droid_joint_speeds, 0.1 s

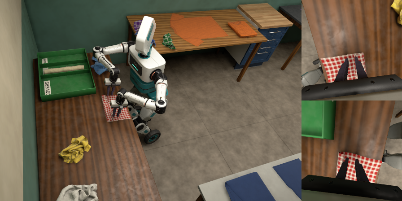R joints 90 12 -86 108 82 -97 20, 386 2 54, 15 -5 -99, -95 25 -16, 26. L joints 101 57 -99 116 89 -80 -46, 450 237 56, 16 -5 -99, 95 -25 17, 26. Torso joints 265. Base. Camera 1013 1286 1606, -44 -51 -74, -84 54 12

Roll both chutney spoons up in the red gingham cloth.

[0.15, -0.02, 0.33, -0.09, 0.51, -0.19, -0.03, 0.77, 0.55, -0.05, -0.20, -0.09, 0.58, -0.30, -0.09, 0.78, -0.014, 0.000, 0.000, 0.00]
